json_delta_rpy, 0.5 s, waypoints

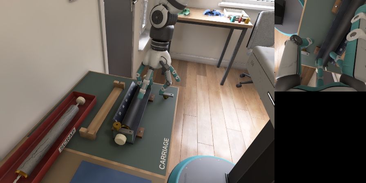R 467 -24 103, 0 15 -99, 87 -50 -7, 64, tips 0 -40 146, 112 -36 130, 23 32 146, -23 32 146, -113 -36 129. Base. Camera 398 515 495, 19 -77 -61, -96 -27 4

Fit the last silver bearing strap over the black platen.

{"arm": {"position": {"x": -42.8, "y": -51.3, "z": -13.3}, "rotation": {"roll": -1.7, "pitch": -8.0, "yaw": 39.3}, "grip": 0.47, "thumb": {"thumb_x": 0.0, "thumb_y": -5.6, "thumb_z": 0.0}, "index": {"index_x": 1.2, "index_y": -1.1, "index_z": -1.2}, "middle": {"middle_x": 3.5, "middle_y": 5.3, "middle_z": 0.1}, "ring": {"ring_x": -3.2, "ring_y": 4.7, "ring_z": 0.1}, "little": {"little_x": -0.1, "little_y": -0.1, "little_z": -0.1}}, "base": {"forward": 0.1, "left": 0.0, "turn_left": 0.0}}
